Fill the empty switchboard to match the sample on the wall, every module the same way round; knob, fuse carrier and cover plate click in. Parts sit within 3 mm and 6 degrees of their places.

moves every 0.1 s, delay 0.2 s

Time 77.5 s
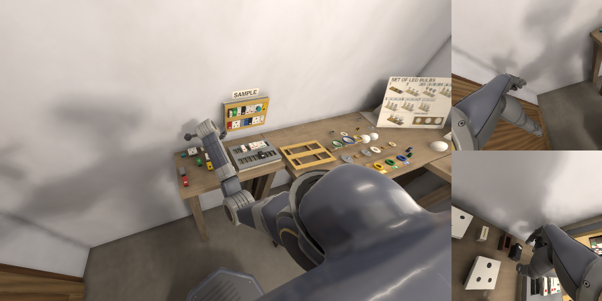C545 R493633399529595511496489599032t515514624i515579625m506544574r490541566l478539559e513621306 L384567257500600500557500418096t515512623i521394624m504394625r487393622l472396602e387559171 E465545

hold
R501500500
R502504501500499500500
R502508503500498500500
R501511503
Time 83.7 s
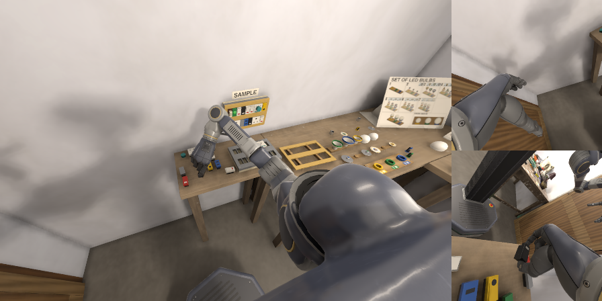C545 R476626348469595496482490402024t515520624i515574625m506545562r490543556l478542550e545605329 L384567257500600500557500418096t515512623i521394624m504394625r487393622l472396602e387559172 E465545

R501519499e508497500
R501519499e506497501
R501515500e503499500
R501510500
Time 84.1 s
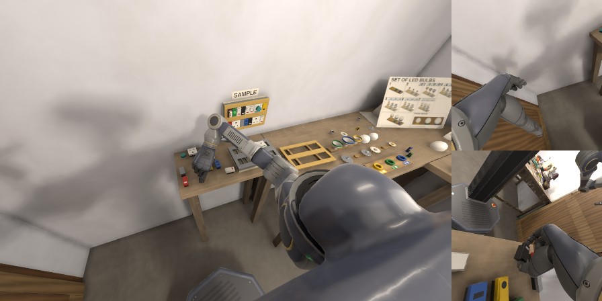C545 R476635348469595495483490402024t515520624i515574625m506545562r490543556l478542550e548604330 L384567257500600500557500418096t515512623i521394624m504394625r487393622l472396602e387559171 E465545

R500505499
hold
hold
Rt502513497i501486497
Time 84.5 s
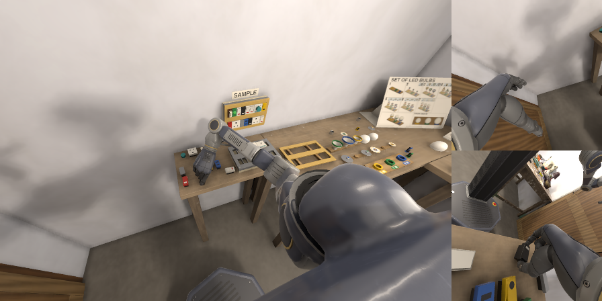C545 R476639348469595495483490402024t515520624i515574625m506545562r490543556l478542550e549604329 L384567257500600500557500418096t515512623i521394624m504394625r487393622l472396602e387559171 E465545

Rt500505499i500495499
Rt500499500i500501500
Rt500498500i500502500
Rt500497500i500503500
Rt500496500i500504500
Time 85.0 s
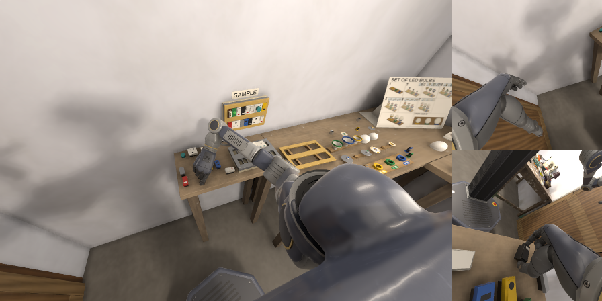C545 R476639348469595495483490402025t515519624i515574625m506545562r490543556l478542550e549604329 L384567257500600500557500418096t515512623i521394624m504394625r487393622l472396602e387559172 E465545

Rt500496500i500504500m500499505r500498504l500498504
Rm500499506r500499503l500499503
Ri500501500m500501507r500498507l501498506
Rm500500506r500499504l501499502
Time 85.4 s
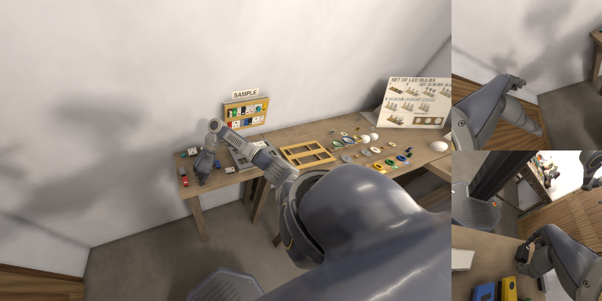C545 R476639348469595495483490402031t515515624i515579625m506544563r490543556l478541551e549604329 L384567257500600500557500418096t515512623i521394624m504394625r487393622l472396602e387559171 E465545

Rm500500505r500500504l501498503
Rm500499504r500500502l501499503
R501499500r500500502
R501495500r500500502
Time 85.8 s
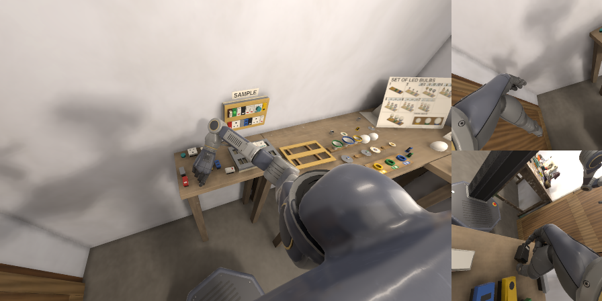C545 R476639348469595495483490402033t515514624i515580625m506544572r490541562l479539556e549604329 L384567257500600500557500418096t515512623i521394624m504394625r487393622l472396602e387559171 E465545

R501490499r500500502l500500501
R501487499r500499501e502494505
R501486500r500499501l500501501e503491506
R501490500e503491505
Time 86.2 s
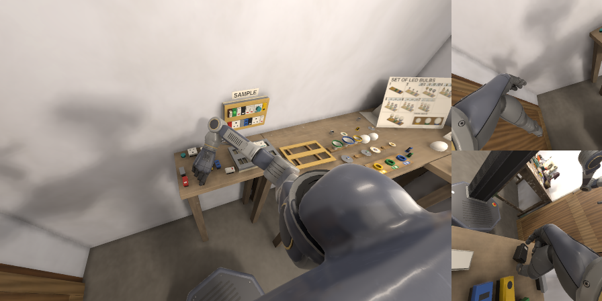C545 R476637348469595495483490402033t515514624i515580625m506543574r490541565l479538559e549603329 L384567257500600500557500418096t515512623i521394624m504394625r487393622l472396602e387559171 E465545

R501495499e502493504
Re501496502
hold
hold
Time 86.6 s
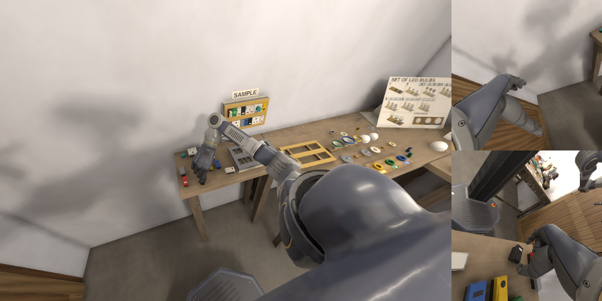C545 R476633348469595495483490402033t515514624i515580625m506543574r490540566l479539560e551600332 L384567257500600500557500418096t515512623i521394624m504394625r487393622l472396602e387559171 E465545

hold
Ri500501500m500500501
Rt500494501i502508501m499501512
Rt500485501i505516501m498514535
Rt501478500i507522499m499537547
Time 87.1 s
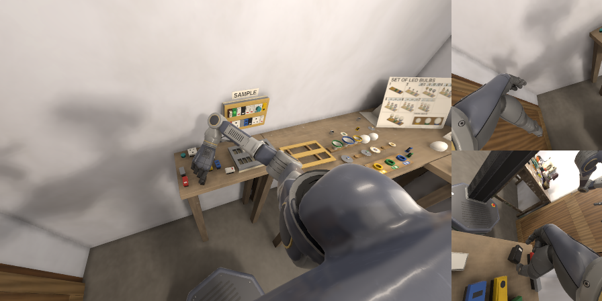C545 R476633348469595495483490402033t515514624i515580625m506543575r490540566l479539560e551600332 L384567257500600500557500418096t515512623i521394624m504394625r487393622l472396602e387559171 E465545

Rt501480498i506515499m501558538
Ri504511498m502544519
Rm502528503
Rm501512499
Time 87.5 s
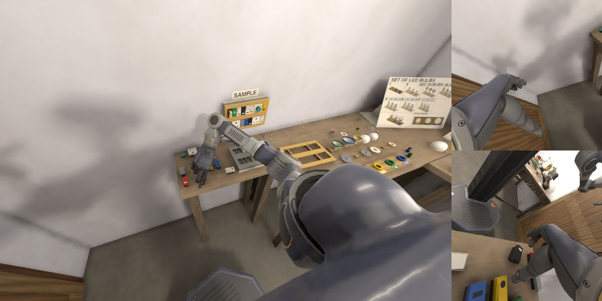C545 R476633348469595495483490402089t515491624i522603625m505587626r490540566l479539560e551600332 L384567257500600500557500418096t515512623i521394624m504394625r487393622l472396602e387559171 E465545

hold
R501497502500501500500t500510501i500494501m500495499
R502491508500505501500t500517502i500487501m500489500
R503488516501510502500t500516501m500488500
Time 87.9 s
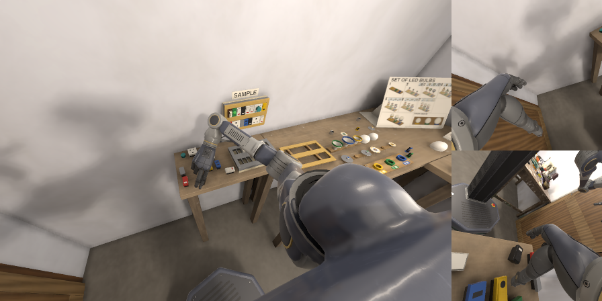C545 R476633348469595495483490402096t515488623i523605625m507605626r490540566l479539560e551600332 L384567257500600500557500418096t515512623i521394624m504394625r487393622l472396602e387559171 E465545

R505491528503517502500t500512500m500488500
R507496537504522502500t500511500i501493499m500488500
R507498540504524503500t499513500i501490500m500488500
R507499541504525503500t500513500i500489500m500488500e511499498
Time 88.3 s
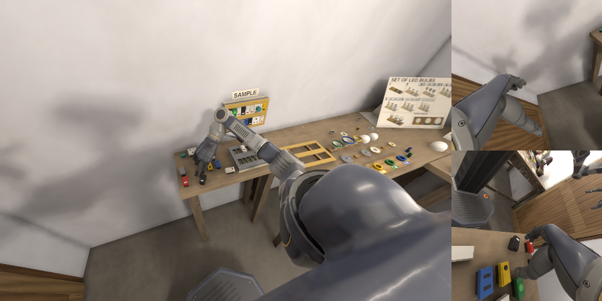C545 R478629358467594504464492407069t516507625i523592626m507590625r490540566l479539560e553599332 L384567257500600500557500418096t515512623i521394624m504394625r487393622l472396602e387559171 E465545

R507499541505525502500t500510500i500489500m500488500
R506499541506525501500t500508500i500489500m500488500
R505498541505524501500t500502500i500489500m500495500
R505499539505523501500t500502500i500494500m500496500
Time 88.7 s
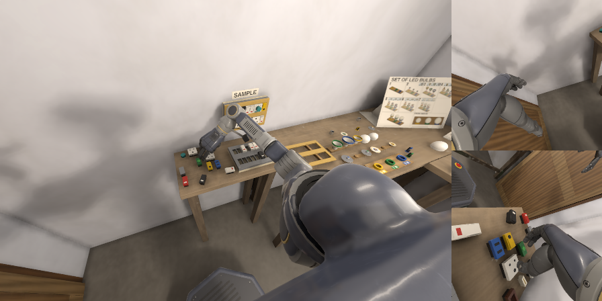C545 R480629377469592523432495427041t515521625i524578626m507575625r490540566l479539560e558598331 L384567257500600500557500418096t515512623i521394624m504394625r487393622l472396602e387559171 E465545

R505500535505521500500t500502499i500498499
R504502529504518500500t500500499i500498500m500499500
R502505521503513500500t500503499i500497499m500498499
R502509513502509500500t500508498i499494499m500496498r500500498l500500498
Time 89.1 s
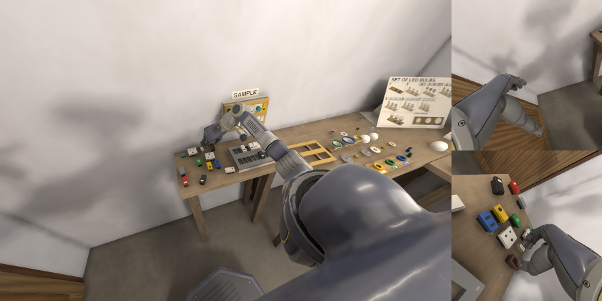C545 R483629395479590538411499454031t515524624i524570625m507570625r490540566l479539560e558598330 L384567257500600500557500418096t515512623i521394624m504394625r487393622l472396602e387559171 E465545

R501510505t501515497i499492498m499493498r500500497e501502498
R500508500501501500500t500498501i500502501m500501501r500500499l500500499
R501504499t500494502r500500502l500500501
Rr500500502
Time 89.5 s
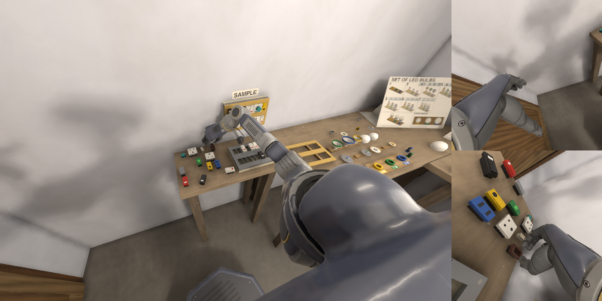C545 R483633400484589542407500464016t516533622i523563624m506565624r490540564l479539558e558599330 L384567257500600500557500418096t515512623i521394624m504394625r487393622l472396602e387559171 E465545

hold
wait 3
R500498499
hold
hold
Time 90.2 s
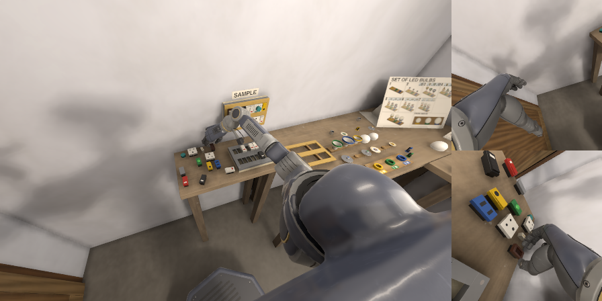C545 R483634400484589542407500464029t515525624i524569626m506569625r490540566l478539559e558599330 L384567257500600500557500418096t515512623i521394624m504394625r487393622l472396602e387559171 E465545

R499500500
R497502500500501500500
R497504500
R499507500
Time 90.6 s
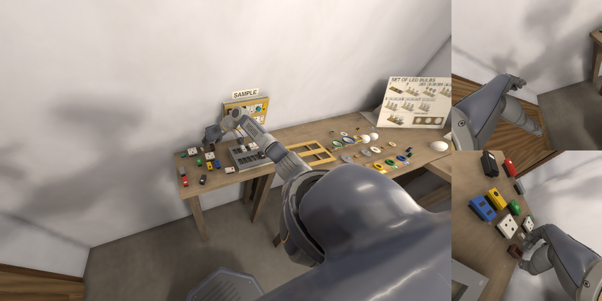C545 R483634400484589542407500464029t515525624i524569626m506569625r490540566l478539559e558599330 L384567257500600500557500418096t515512623i521394624m504394625r487393622l472396602e387559171 E465545

R500510499
R501511499
R501509499
R500505499
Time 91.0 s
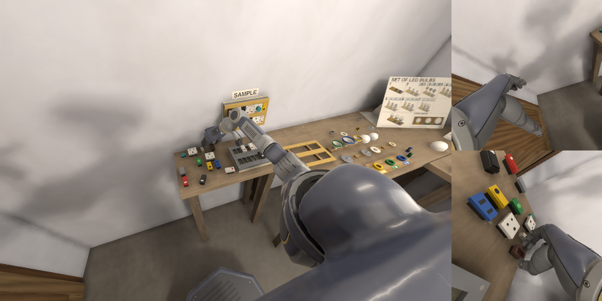C545 R482637401484589542406500465029t515525624i524569626m506569625r490540566l478539559e557600330 L384567257500600500557500418096t515512623i521394624m504394625r487393622l472396602e387559171 E465545

hold
hold
hold
Rt500506500i500494500m500495500
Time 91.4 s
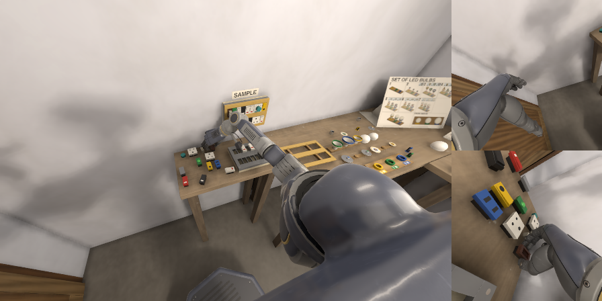C545 R482640401484589542406500465029t515525624i524569626m506569625r490540566l478539559e556602329 L384567257500600500557500418096t515512623i521394624m504394625r487393622l472396602e387559171 E465545

hold
Ri500493500m500494500
Rt500505500i500493500m500494500
Rt500503499i500497499m500498499
Rt501510497i499495498m500497498r500500499l501500499
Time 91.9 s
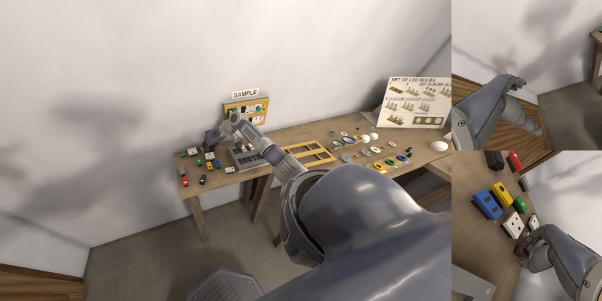C545 R482640401484589542406500465020t515529625i524564626m507564626r490540566l478539559e556602329 L384567257500600500557500418096t515512623i521394624m504394625r487393622l472396602e387559171 E465545

Rt502517495i499493497m499494497r500500497l501500497
Rt502519494i499492497m499493497
Ri499491497m499492497r500500497
Rr500500497l500500498
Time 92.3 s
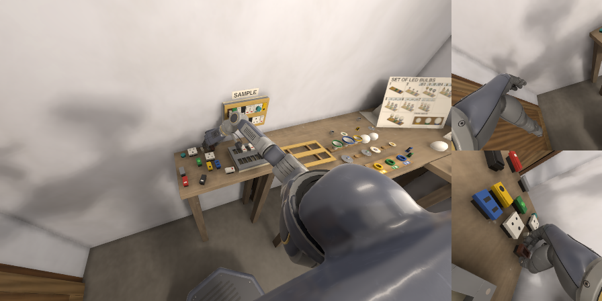C545 R482640401484589542406500465018t515530624i524562626m506563625r490540564l479539557e556602329 L384567257500600500557500418096t515512623i521394624m504394625r487393622l472396602e387559171 E465545

Ri498490497l500500498
Rr500500497l500501498
hold
R501495499r500501497l500501498
R501486499
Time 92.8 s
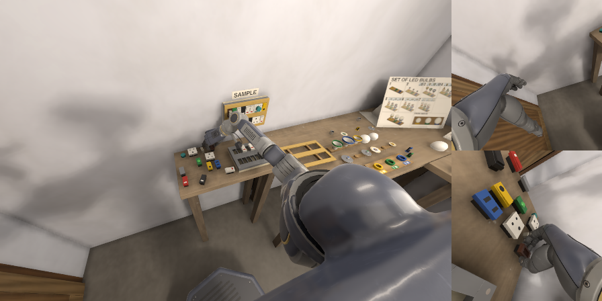C545 R482640401484589542406500465017t515531624i524562625m506563625r490540560l479540555e556602329 L384567257500600500557500418096t515512623i521394624m504394625r487393622l472396602e387559171 E465545

R501479500
R501475499t501517495r499501498l500501498
R508475496501500499500
R519478491502500498500e518495496
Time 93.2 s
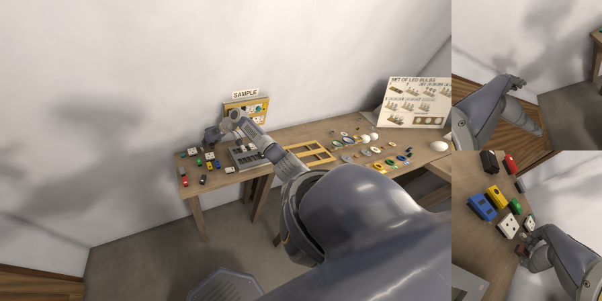C545 R482634401484589542406500465017t515531624i524562625m506563625r490541558l478541553e557600330 L384567257500600500557500418096t515512623i521394624m504394625r487393622l472396602e387559171 E465545

R530484486503500498500m500492497r500502499e526500489
R539490483504500497500e529506483
R542495482504500496500e528509479
R540497482504500496500e525508478
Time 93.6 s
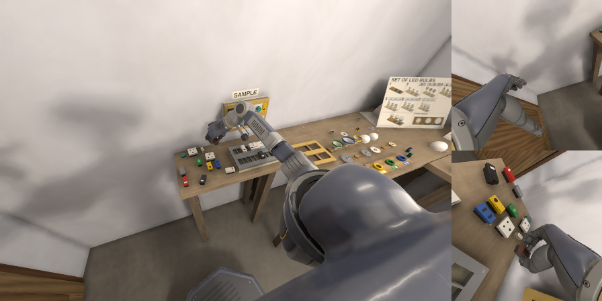C545 R488626398486589544406503465017t515531624i524562625m506563625r490542556l478542551e565598328 L384567257500600500557500418096t515512623i521394624m504394625r487393622l472396602e387559171 E465545

R535499483503500497500e521508479
R530502486503501497500e516508481
R522507491
R511513495501500499500
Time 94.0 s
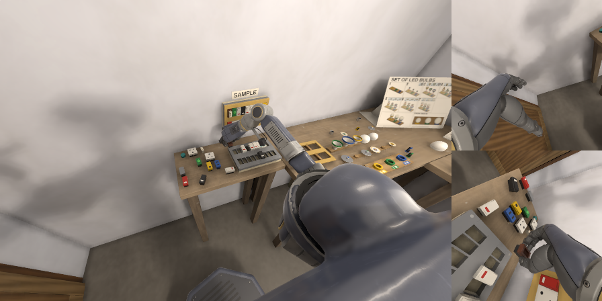C545 R507623390491586551407510466017t515531624i524562625m506563625r490543556l478542551e576602318 L384567257500600500557500418096t515512623i521394624m504394625r487393622l472396602e386559172 E465545

R504515498
R501511499
R500506499
R500502499
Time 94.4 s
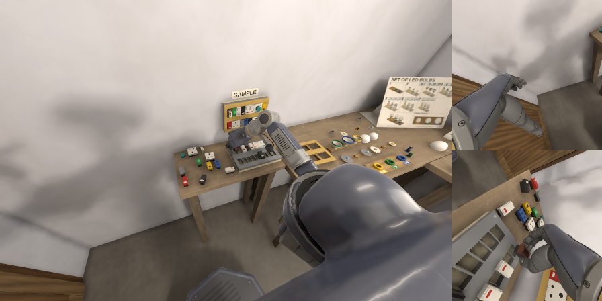C545 R513628388493585553407513467017t515531624i524562625m506563625r490543556l478542551e578606312 L384567257500600500557500418096t515512623i521394624m504394625r487393622l472396602e386559172 E465545

hold
hold
R501502500
R502503501
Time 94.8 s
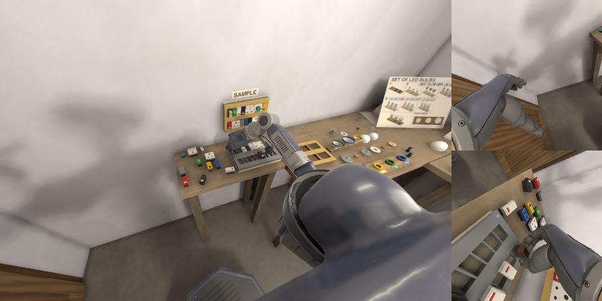C545 R513630388493585553407513467017t515531624i524562625m506563625r490543556l478542551e578607312 L384567257500600500557500418096t515512623i521394624m504394625r487393622l472396602e386559172 E465545

R501503501
R500502500
R501502497
R501501496
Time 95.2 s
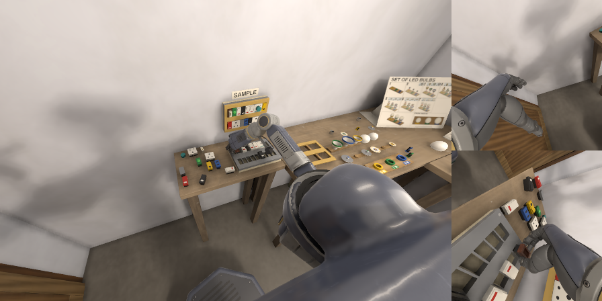C545 R514632388493585553407513467017t515531624i524562625m506563625r490543556l478542551e578607312 L384567257500600500557500418096t515512623i521394624m504394625r487393622l472396602e386559172 E465545

R500500497
R499500498499500501500
R500500500497500503500
R501500502494500505500
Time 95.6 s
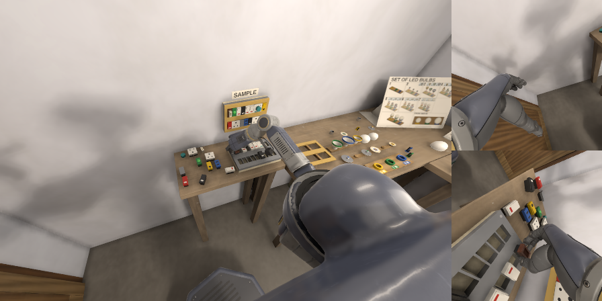C545 R514632387493585552407513467017t515531624i524562625m506563625r490543556l478542551e578608311 L384567257500600500557500418096t515512623i521394624m504394625r487393622l472396602e386559172 E465545

R503502503493500506500
R503502502494500506500
R502501501496500504500
hold
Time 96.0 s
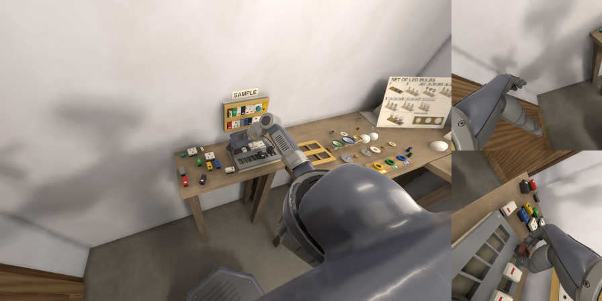C545 R514633388486588545406503466017t515531624i524562625m506563625r490543556l478542551e577608312 L384567257500600500557500418096t515512623i521394624m504394625r487393622l472396602e386559172 E465545

hold
R501501499t502513496i499493498m500494498
Rt501504499i500498499m500498499
Rt500499500i500501500m500501500
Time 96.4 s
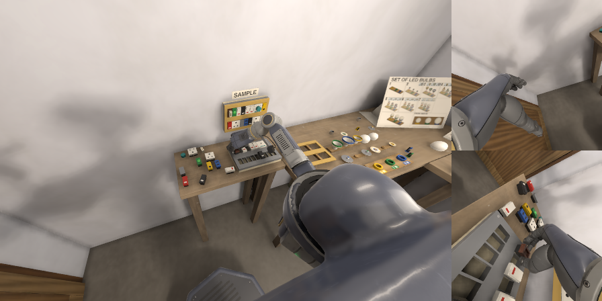C545 R514633388484589543406500466017t515531624i524562625m506563625r490543556l478542551e576608313 L384567257500600500557500418096t515512623i521394624m504394625r487393622l472396602e386559172 E465545

Rt500498500i500502500m500502500
Rt500497500i500504500m500503500
Rt500496500i500505500m500504500
Rt500496500i500507500r500498504l500498504
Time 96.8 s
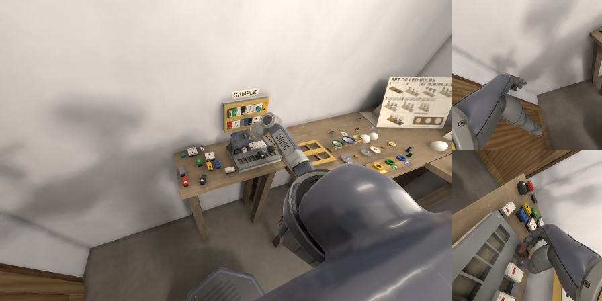C545 R514633388484589543406500466021t514529624i524563625m506565626r490543556l478542551e576608313 L384567257500600500557500418096t515512623i521394624m504394625r487393622l472396602e386559172 E465545

R500501499i500507501r500499504l500499503
Rt501499500i500506501r500498507l501498506
R500500500t501498500i500507501m500502500r500500504
R500493500t501490500i501517500m500510500r500500504l500500503
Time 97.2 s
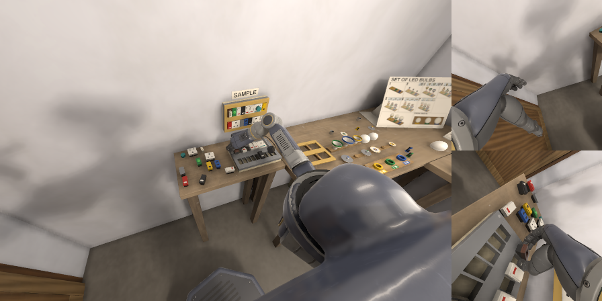C545 R514634388484589543406500466028t514525624i523567625m506569626r490542559l478540554e576608313 L384567257500600500557500418096t515512623i521394624m504394625r487393622l472396602e386559172 E465545

R500484499500501500500t500487500i501521500m500513500r500500502l500500502e504491505
R499479499498507499500i500511500r500500502l500500502
R499480500496515499500i500501500
R499486500494521499500i500496500r500499501
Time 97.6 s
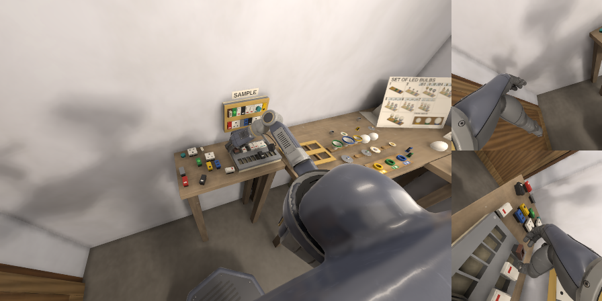C545 R514629388486589542405500468052t515515624i524585625m506579626r490541564l478540558e577606313 L384567257500600500557500418096t515512623i521394624m504394625r487393622l472396602e386559171 E465545

R499492500493524499500r500499501
R499496501493525500500i500498500
R498496501493526501500
R499496500492526501500e500498503
